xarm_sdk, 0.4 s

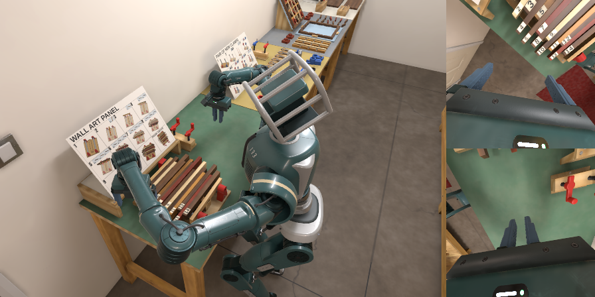R 331 -271 223, 0 0 -100, 97 -25 0, 18. L 481 259 229, 1 -1 -100, -97 -24 -1, 110. Base. Camera 54 796 1059, 17 -71 -68, -97 -23 1
right.set_servo_cartesian([330.7, -270.7, 223.1, -180.0, -0.2, 75.7])
right.set_gripper_position(141)
left.set_servo_cartesian([480.6, 259.2, 229.1, -179.7, -0.5, -76.0])
left.set_gripper_position(850)
base.move(0.0, 0.0, 0.0)

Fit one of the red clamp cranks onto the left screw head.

right.set_servo_cartesian([330.5, -270.7, 222.9, -180.0, -0.2, 75.7])
left.set_servo_cartesian([481.3, 252.0, 223.6, -179.7, -0.6, -76.0])
left.set_gripper_position(541)
base.move(-0.2, 0.0, 0.0)
